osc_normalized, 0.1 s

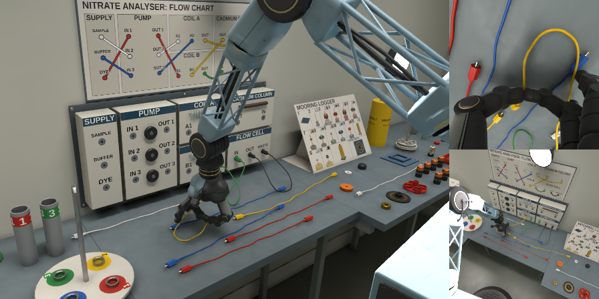R 742 52 28, 10 -11 -99, 93 35 6, 0, tips 0 -10 157, 30 94 176, 0 6 160, -30 94 176. Base. Camera 13 701 652, 67 -65 -37, -68 -73 3

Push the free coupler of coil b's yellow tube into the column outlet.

[-0.006, 0.031, -0.032, 0.000, 0.000, 0.000, 1.00, 0.000, 0.000, 0.000, 0.000, 0.000, 0.000, 0.000, 0.000, 0.000, 0.000, 0.000, 0.000, 0.000, 0.000, 0.000]
